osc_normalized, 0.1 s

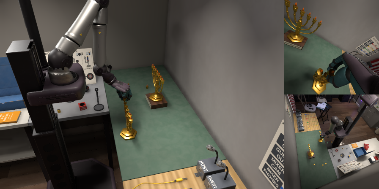R 370 25 234, 6 -4 -100, 95 -32 7, 10, tips 15 32 124, 24 56 125, 5 57 125, -10 43 56, -22 42 51. Base. Camera 205 -1036 1024, 20 79 -58, 97 -24 0

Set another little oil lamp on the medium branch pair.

[-0.001, 0.002, -0.012, 0.000, 0.000, 0.000, 1.00, 0.000, 0.000, 0.000, 0.000, 0.000, 0.000, 0.000, 0.000, 0.000, 0.000, 0.000, 0.000, 0.000, 0.000, 0.000, 0.000, 0.000, 0.000]
